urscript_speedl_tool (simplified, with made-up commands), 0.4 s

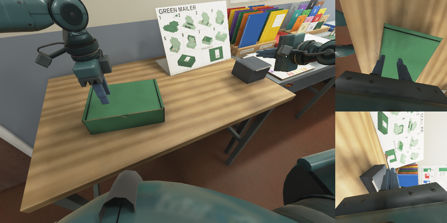R 361 236 539, -37 38 85, -15 -93 35, 0. L -187 270 326, 4 100 0, -22 1 98, 34. Base. Head -14 46. Camera 396, 0 72 69, 100 0 0

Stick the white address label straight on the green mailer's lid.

right: speedl(in_tool([0.231, 0.013, 0.021, 0.07, -0.06, 0.04]), a=5)
right: rq_move(255)
left: speedl(in_tool([0.022, 0.128, -0.085, 0.01, -0.19, 0.00]), a=5)
left: rq_move(213)
set_base([0.000, 0.000, 0.000])
set_head([0.00, 0.00])
